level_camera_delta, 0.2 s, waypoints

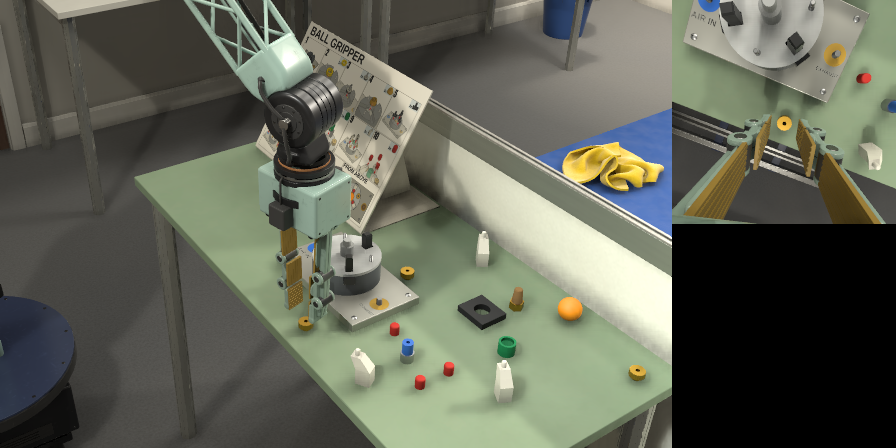R -41 873 1106, 0 100 1, 75 1 -67, 40. Base. Camera 1693, 1 55 84, 100 -1 0

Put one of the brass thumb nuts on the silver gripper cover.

R501507500499500500500 B500500500
